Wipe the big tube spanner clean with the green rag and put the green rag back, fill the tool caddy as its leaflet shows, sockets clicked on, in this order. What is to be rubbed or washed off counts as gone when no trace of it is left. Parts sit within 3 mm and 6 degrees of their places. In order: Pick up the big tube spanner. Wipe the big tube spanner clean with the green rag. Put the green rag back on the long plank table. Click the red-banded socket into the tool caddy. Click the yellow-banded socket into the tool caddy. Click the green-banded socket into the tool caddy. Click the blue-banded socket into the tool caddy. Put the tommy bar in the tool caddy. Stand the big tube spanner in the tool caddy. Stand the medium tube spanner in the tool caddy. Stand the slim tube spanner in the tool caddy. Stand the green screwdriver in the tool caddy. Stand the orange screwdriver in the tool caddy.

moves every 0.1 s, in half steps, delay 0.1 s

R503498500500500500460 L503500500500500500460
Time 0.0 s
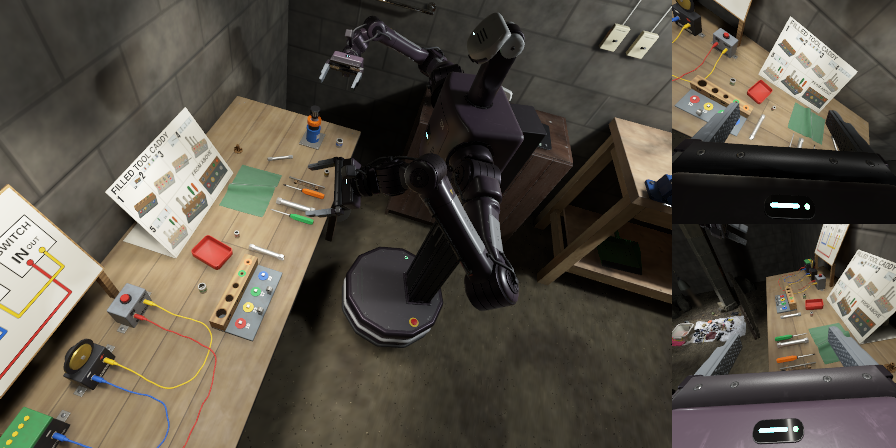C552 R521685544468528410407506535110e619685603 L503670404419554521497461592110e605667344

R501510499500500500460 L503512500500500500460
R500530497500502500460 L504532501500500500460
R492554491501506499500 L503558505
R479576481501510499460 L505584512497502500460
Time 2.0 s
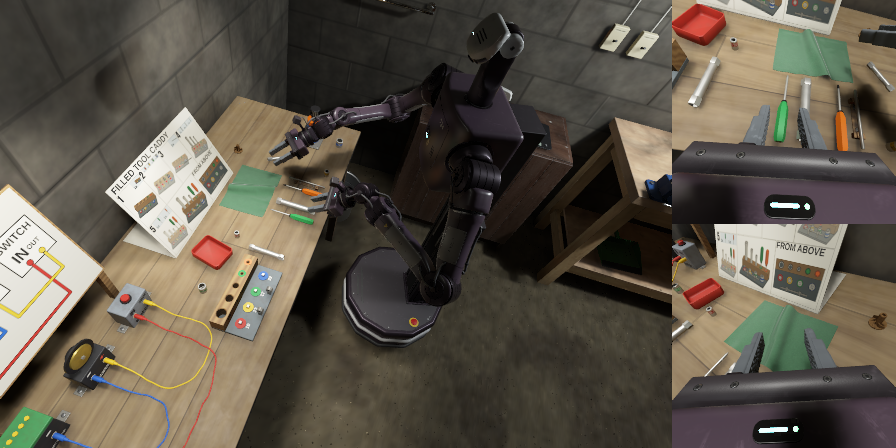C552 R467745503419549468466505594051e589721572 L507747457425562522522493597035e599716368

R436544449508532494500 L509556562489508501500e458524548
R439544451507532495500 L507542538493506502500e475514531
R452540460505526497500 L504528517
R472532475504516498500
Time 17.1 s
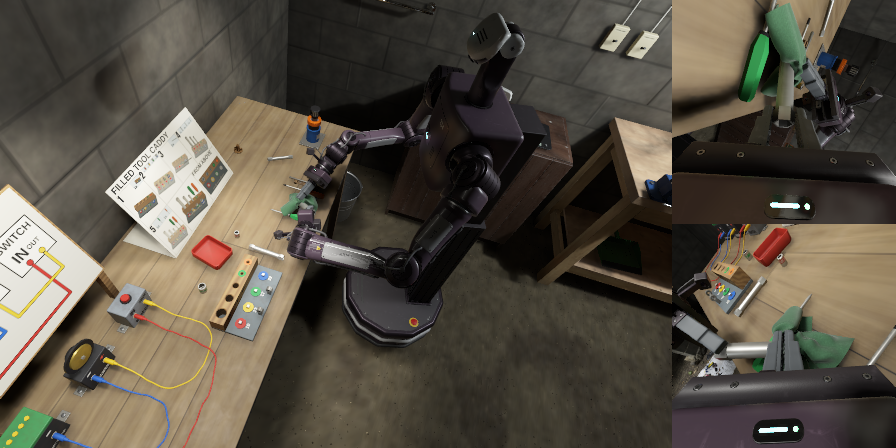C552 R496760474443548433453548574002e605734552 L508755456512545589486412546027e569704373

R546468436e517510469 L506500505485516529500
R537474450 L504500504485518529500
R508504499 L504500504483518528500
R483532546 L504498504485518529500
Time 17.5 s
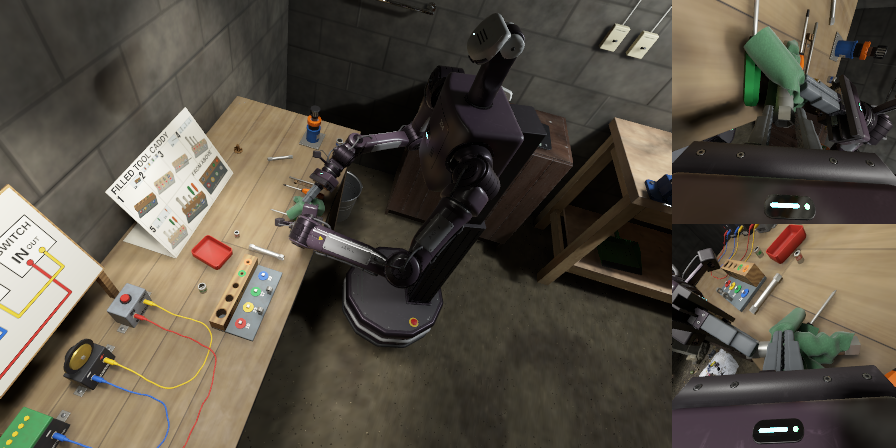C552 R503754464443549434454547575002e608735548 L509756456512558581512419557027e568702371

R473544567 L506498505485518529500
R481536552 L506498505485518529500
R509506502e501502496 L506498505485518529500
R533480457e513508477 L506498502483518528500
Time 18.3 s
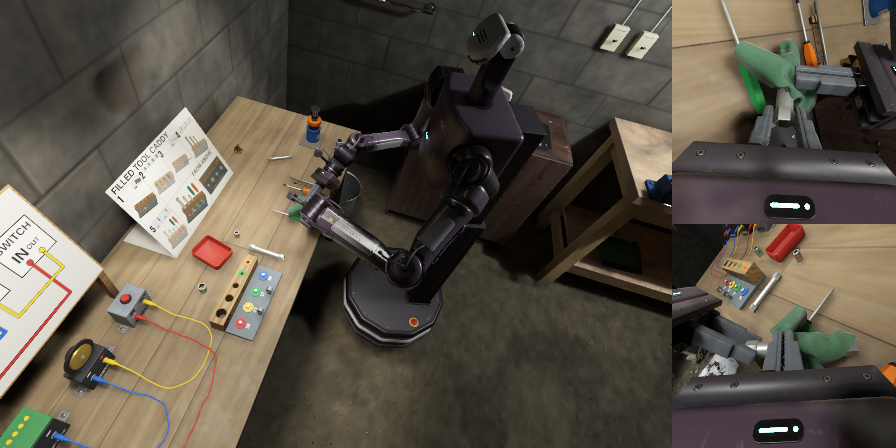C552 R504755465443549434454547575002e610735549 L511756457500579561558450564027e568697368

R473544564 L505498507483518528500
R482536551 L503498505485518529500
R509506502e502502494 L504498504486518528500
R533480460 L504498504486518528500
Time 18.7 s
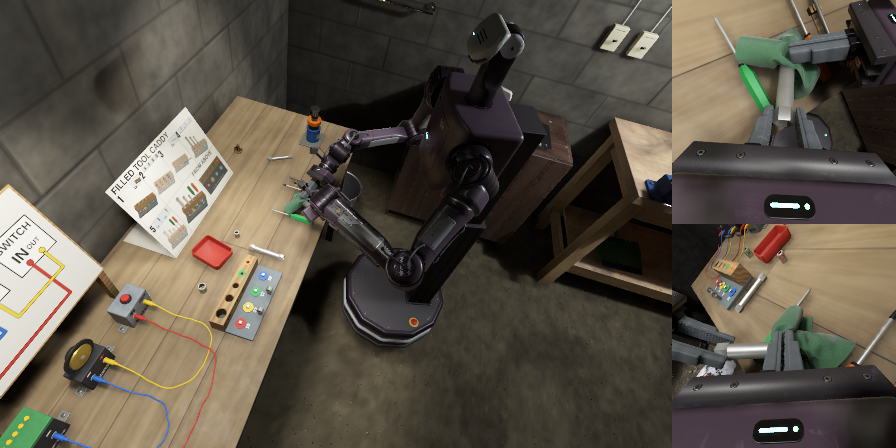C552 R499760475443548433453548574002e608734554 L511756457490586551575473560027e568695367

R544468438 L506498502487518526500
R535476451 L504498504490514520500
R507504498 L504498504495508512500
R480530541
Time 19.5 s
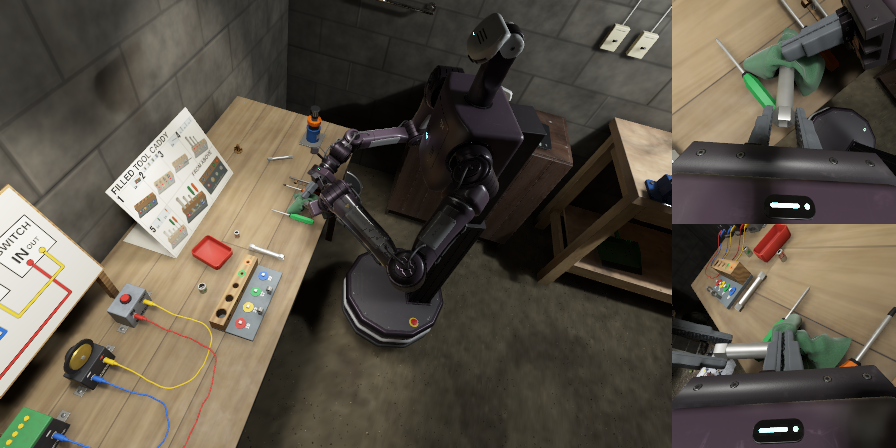C552 R500761476443548433453548574002e609734554 L512756457478588542586497551027e569694366

R540466437
R531474450
R504504498e498502493
R481530542
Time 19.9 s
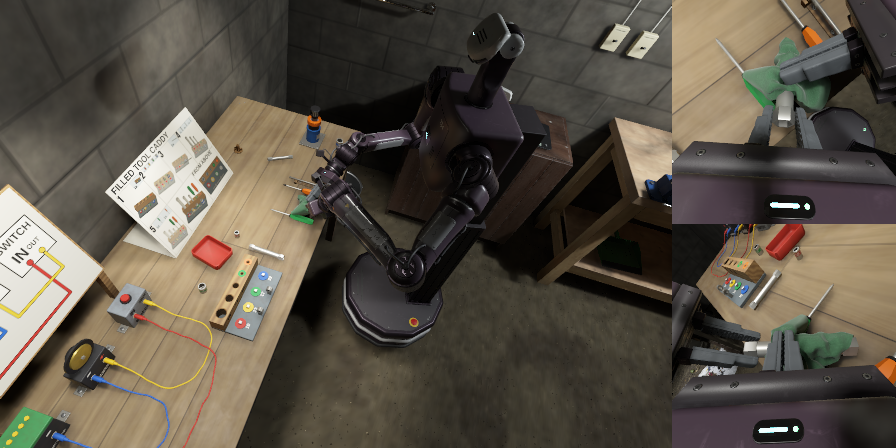C552 R505755466443549434454547575002e611735551 L512756457478588543586497551027e568694366

R470542561
R478534550
R504506501
R530478457
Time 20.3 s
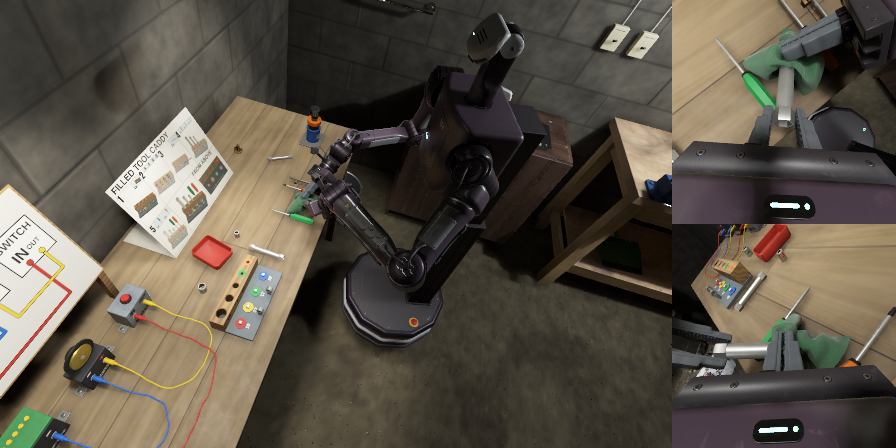C552 R500761476443548433453548574002e609734554 L512756457478588543586497551027e569694366

R541466435e512508471
R532474448e508508473
R504504498e497502495
R481530542
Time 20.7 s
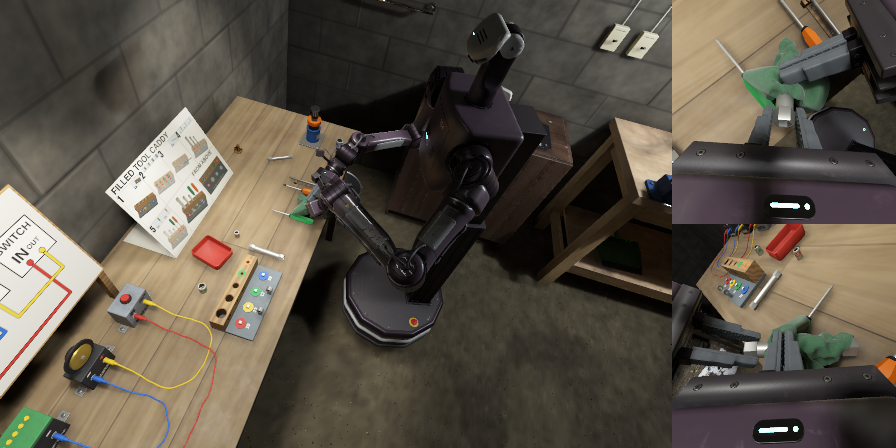C552 R505755466443549434454547575002e611735550 L512756457478588543586496551027e569694366

R470542561
R474538557
R486524533
R499512510
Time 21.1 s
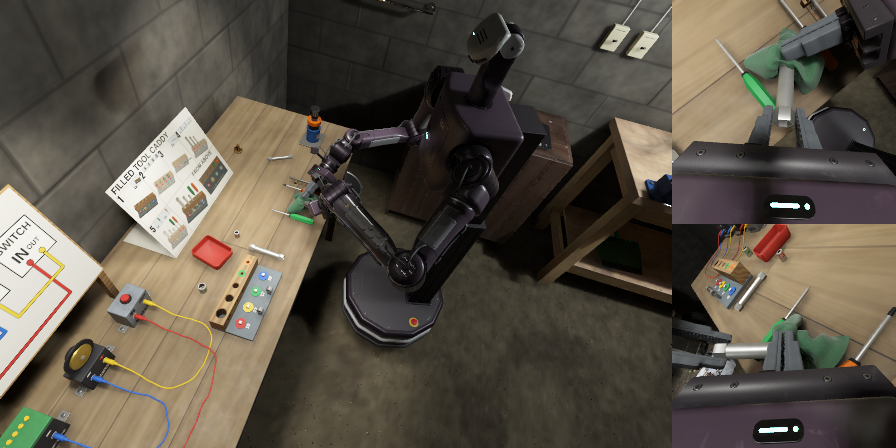C552 R500761477443548433453548574002e609734554 L512756457478588543586496551027e569694366

hold
hold
R504502501
R503486500
R499464501503500500500
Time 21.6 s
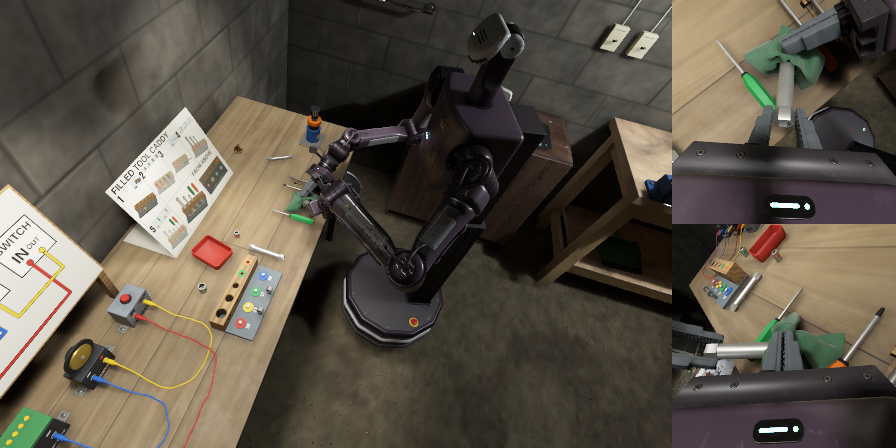C552 R499762478443548434453547575002e608734555 L512756457478588543586496551027e568694366

R485432505504504501500e477498496
R474414509509508502500e463498491 L503498500
R454414513513514503500e445496489 L507494504500492503500
R435426520516518506500e433492486 L510492509500484503500
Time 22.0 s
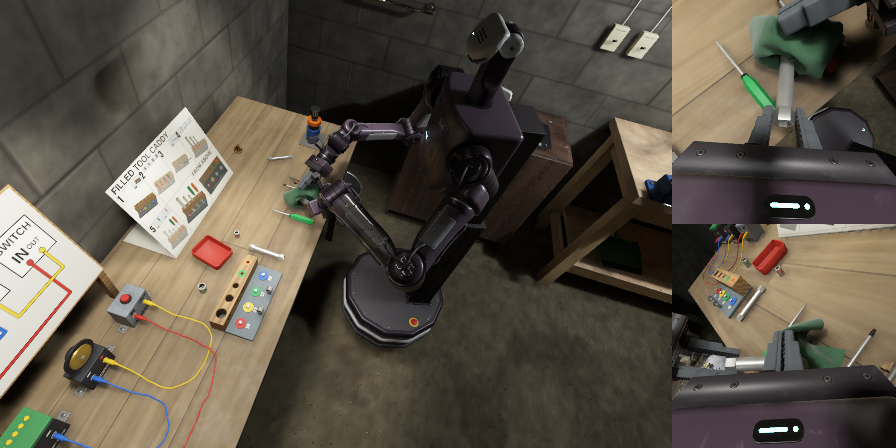C552 R496749479441551437455544578002e604733554 L512756458478588543586496551027e568694366

R421442523520522507500e428488485 L517494517500476503500
R412462524525526508500e428484485 L521498524502468504500
R411480525525526508500e433480491 L523504526505464507500
R412496527523526510500e433474500 L523508526508466509500
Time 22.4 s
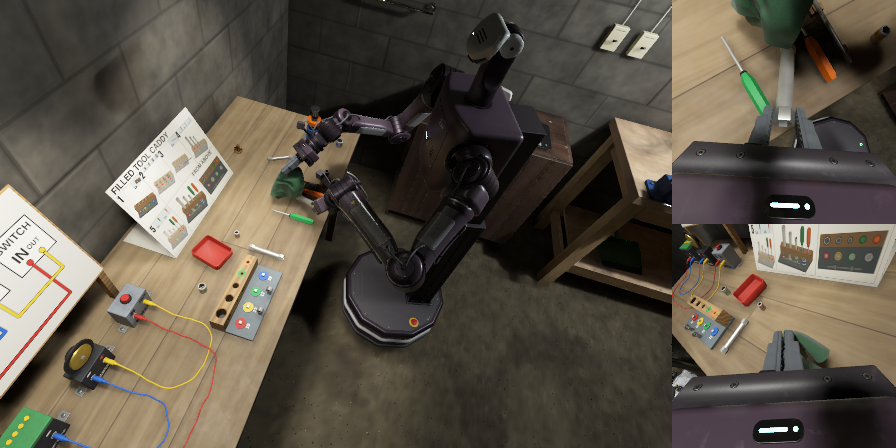C552 R478736483429556456467529590002e589731551 L515755461469587538575498566027e569696367

R412516527523526510500e432468504 L522512527509468514500
R415532526525526508500e433462500 L520514529511468515500
R428550524522522509500e443466492 L517518526512470516500
R440562519517518507500 L516520525511474518500e511510499
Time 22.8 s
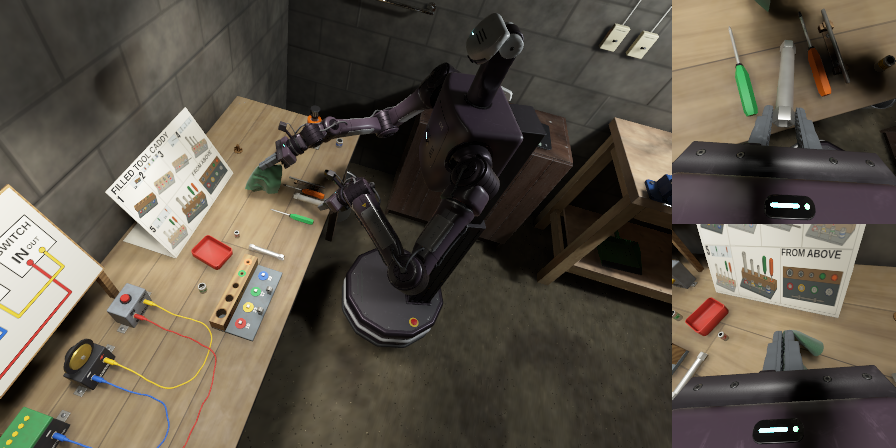C552 R458739488420557480484511598002e575724551 L519758467452581533556499583027e573703368

R463562515512512505500 L514520520508478518500e492496503
R482556508507506504500 L510518516508484518500
R493554505 L508520515507486519500
R497552503501502501500 L508524515507486519500
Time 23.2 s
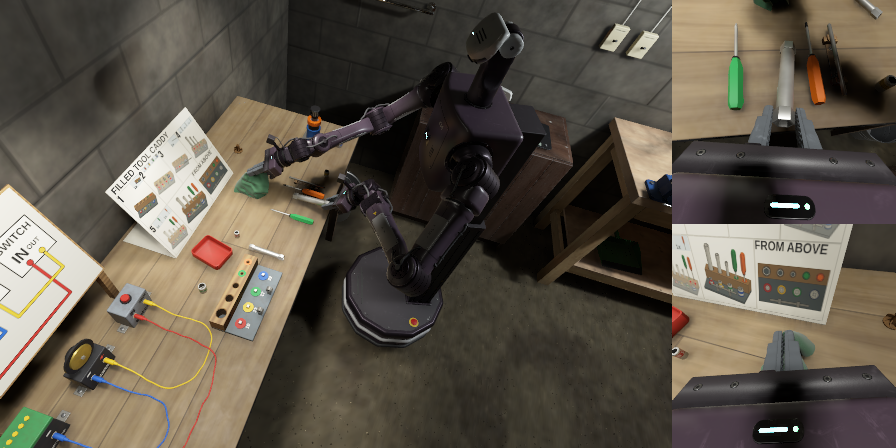C552 R449752491417555494493501600002e568720548 L522763472437572529541499591027e573703369

R500552503 L505528512506488521500
R501548501 L502526507507490522500e446506567
R503538503 L502522504507494519500e469514553
R504526501500500500528 L500516503504498514510e493518532
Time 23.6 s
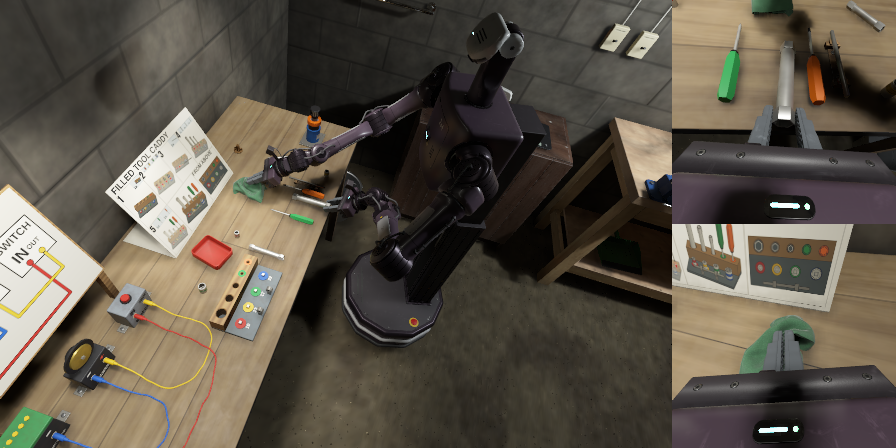C552 R448764491416554495494501600002e568721545 L523769474424560526532500595027e561703381

L503508500502498507500
R504502498
hold
hold
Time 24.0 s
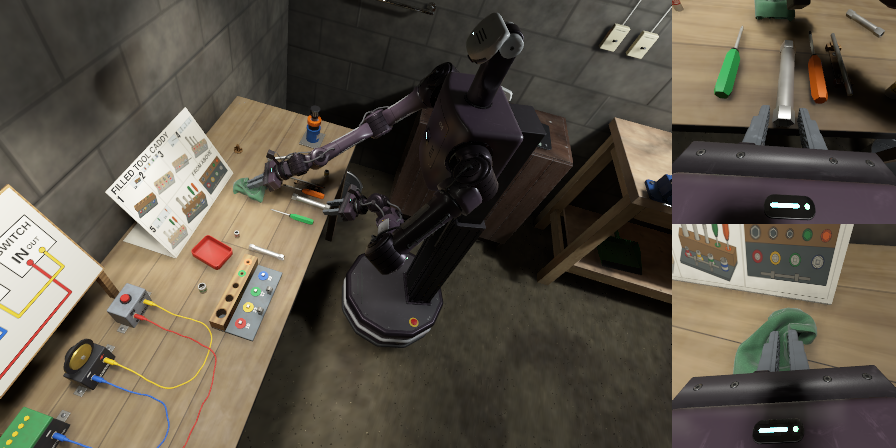C552 R448767491416554495494501600018e568721544 L523771474420555526531500595037e560706386

hold
hold
hold
R501476501 L503480500
R501454501 L500460500
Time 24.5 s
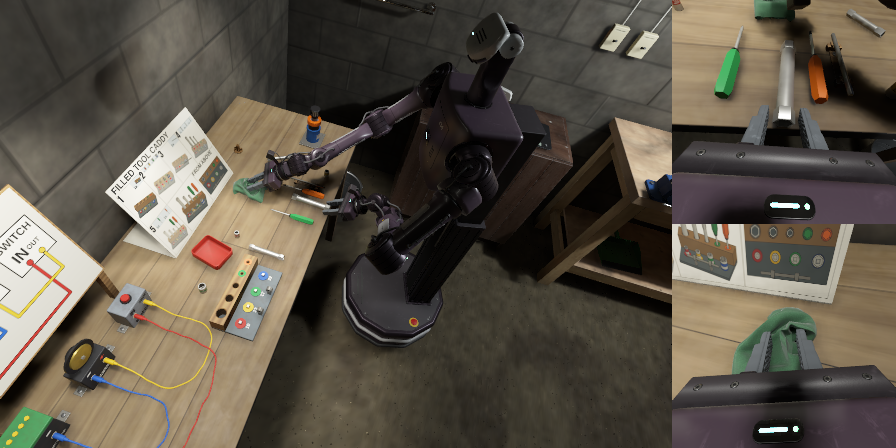C552 R448767491416555495494501600030e568721544 L522771474420555526531500595037e560706386

R501432501 L494444498
R501420501 L484436491499498501500
R501428501e495494503 L460442476499494501500
R501450501e497498497 L435452464500492500500
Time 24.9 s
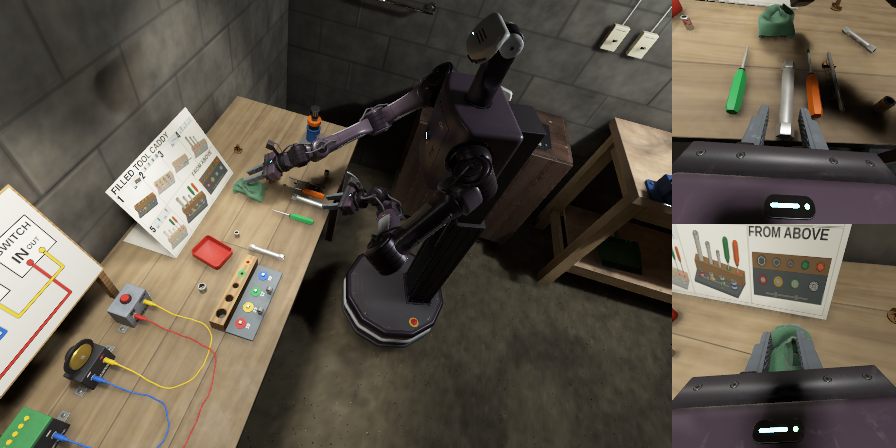C552 R448754491416554495494501600030e567720548 L520760473420555525530500595037e559701382

R501474499 L422466458501490501500
R501488499 L419478453501490501500
L418488451500490500500
L415492451500488500500
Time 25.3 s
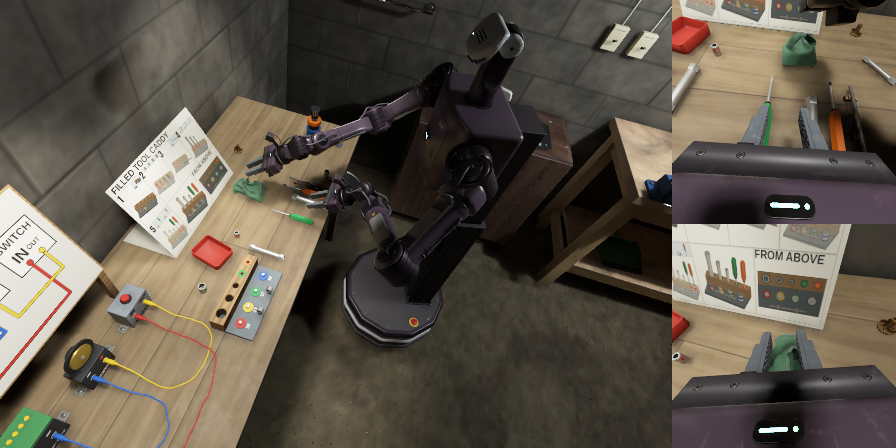C552 R448747491416555495494501600030e567720548 L504752464418554519523500597037e565697371

L416496453500490500500
L416500453499490501500
L416504453499490501500
L416506456501490501500
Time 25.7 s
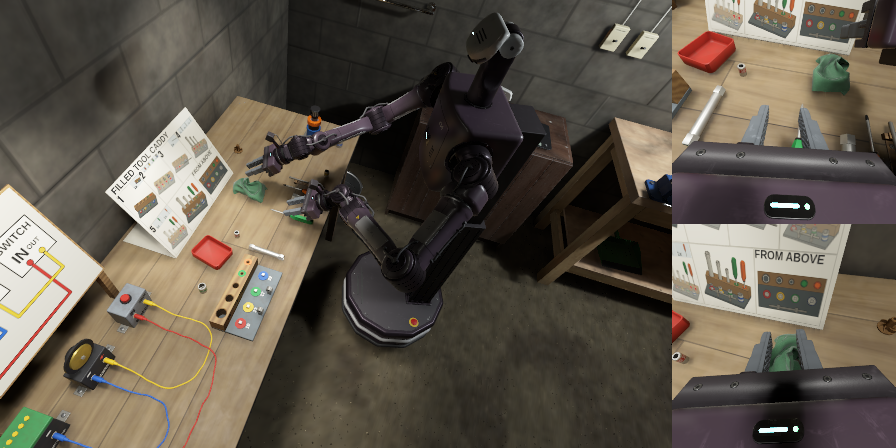C552 R448747491416555495494501600030e567720548 L484752453417554512514501599037e568697368

L416510453501488501500
L418514454500488500500
L421518457500490500500
L428522461499492501500
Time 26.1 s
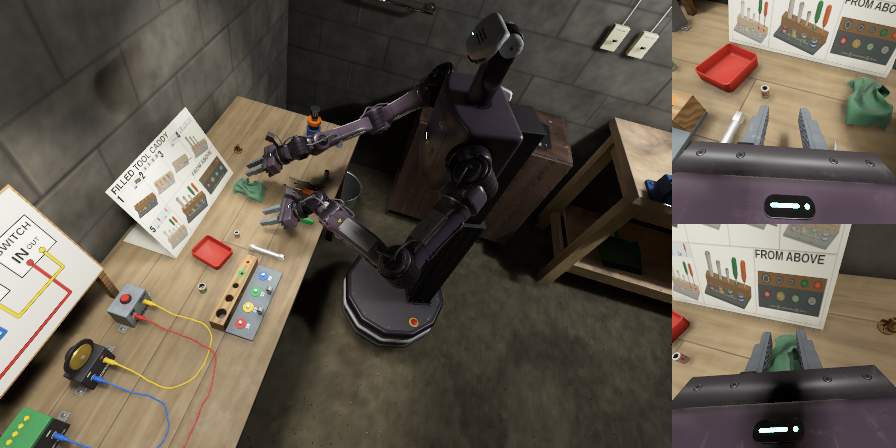C552 R448747491416555495494501600030e567720548 L465755442416553505506500600037e565698372

L450526472499494501500
L475524486500496500500
L494514495
L501502499
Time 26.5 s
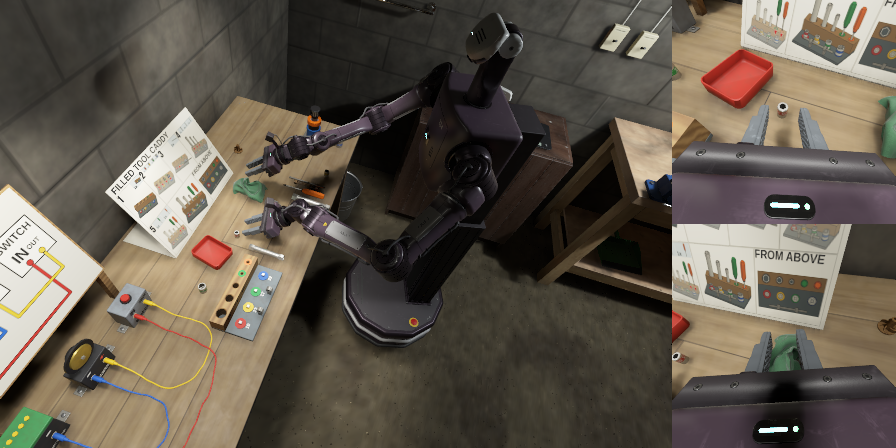C552 R448747491416555495494501600030e567720548 L453760436415553501501500600037e562699377

hold
hold
L486506504500500497500
L469514505500500494500
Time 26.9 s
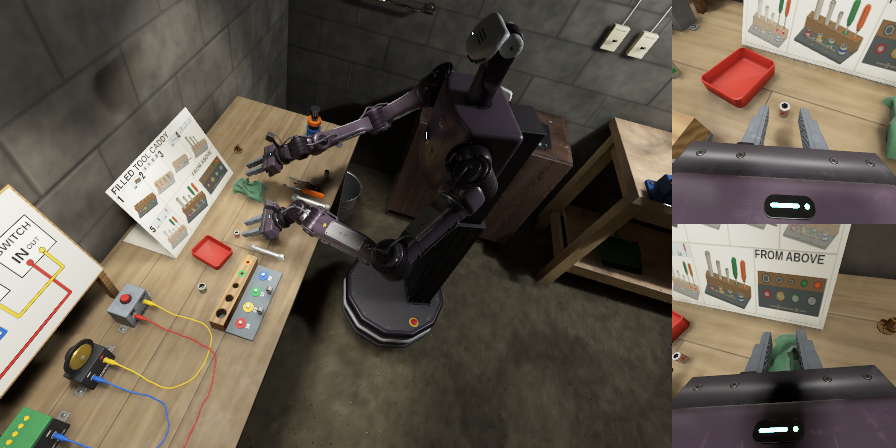C552 R448747491416555495494500600030e567720548 L453761435415553501501500600037e562700377

L463524505501500493500
L470534503499500492500
L482532503
L493526502
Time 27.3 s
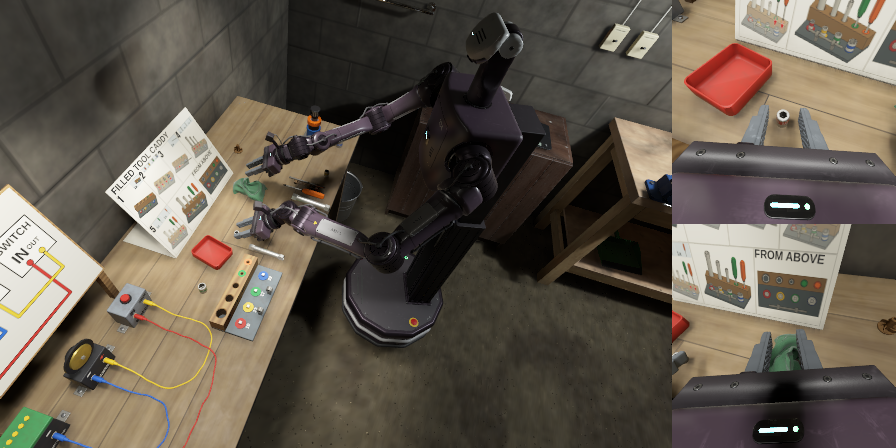C552 R448748491416555495494501600030e567720548 L445767436418558501501500600037e557701384

L500514500
L504502498500500500500
L503498500
L503498500500500500463
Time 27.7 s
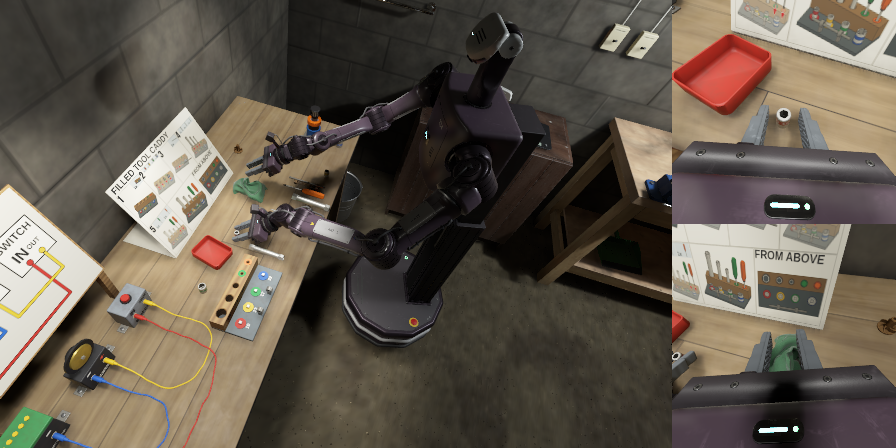C552 R448747491416555495494501600030e567720548 L444771436419558501501500600037e557702387

hold
hold
hold
hold
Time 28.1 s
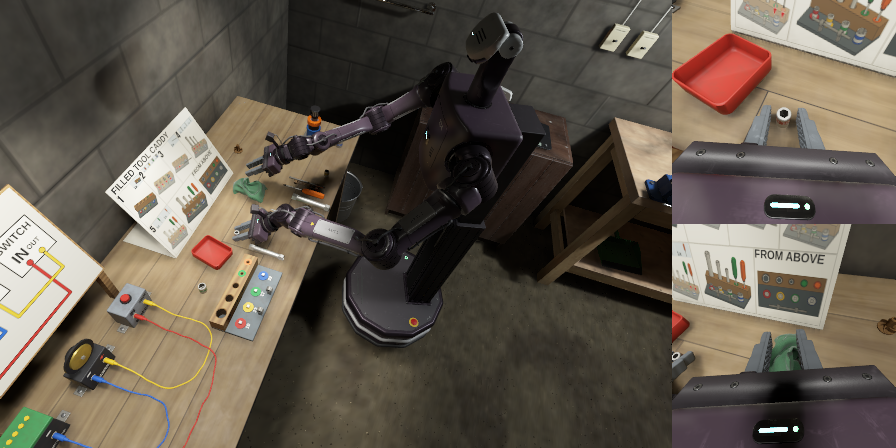C552 R448747491416555495494501600030e567720548 L444771436419558501501500600025e557702387

hold
hold
hold
L501476501
L501456501
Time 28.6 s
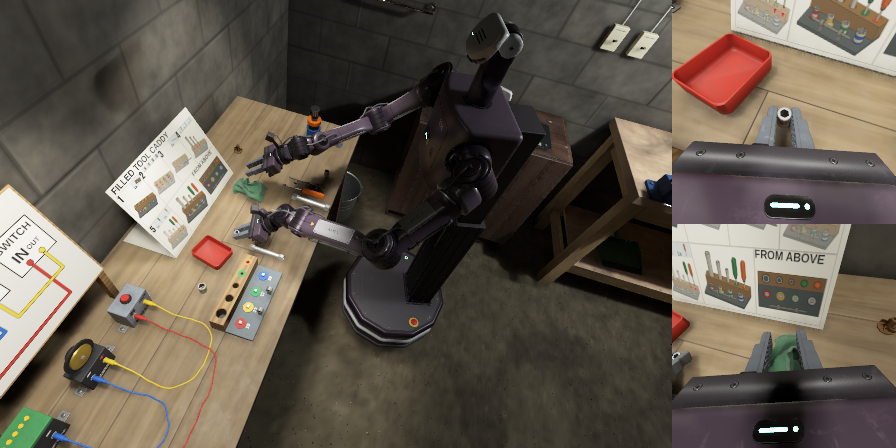C552 R448747491416555495494501600030e567720548 L444770436419559501501500600016e557702387

L503450500
L503458500
L500474500
L501490501
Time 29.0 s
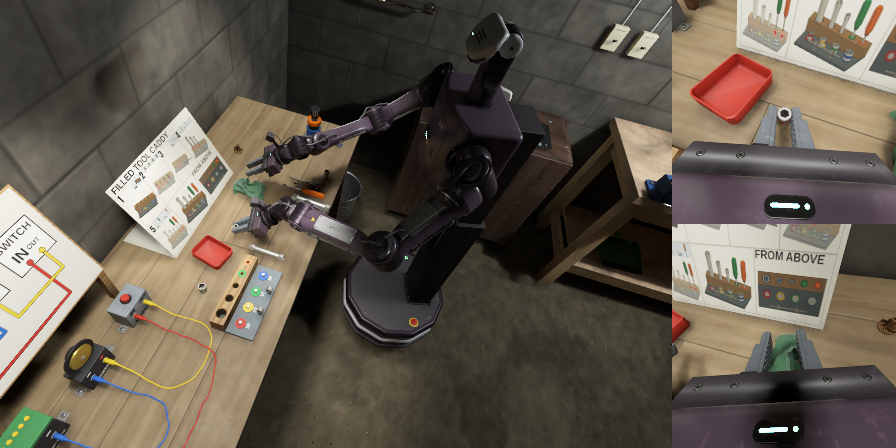C552 R448747491416555495494501600030e567720548 L444761436419558500501500600016e557699383

hold
hold
L505480491
L507464477
L512456447500498500500
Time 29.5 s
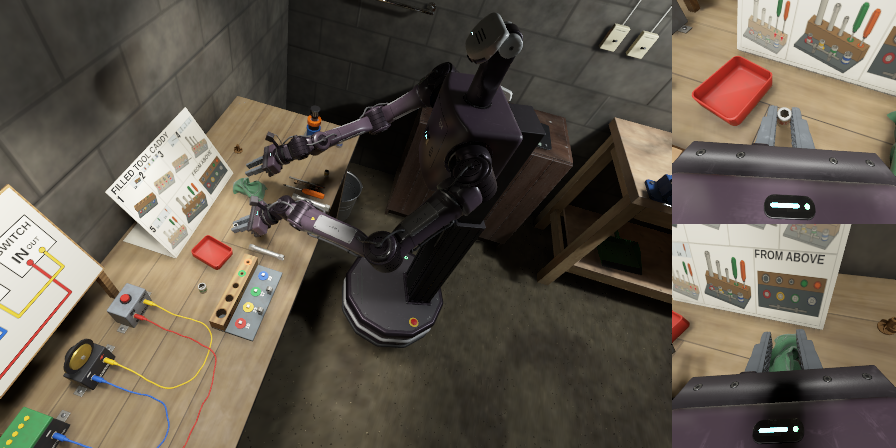C552 R448747491416555495494501600030e567720548 L444759435419558501501500600016e557699382

L518458420500496500500
L521466404500494500500
L522474399
L521482398500496500500
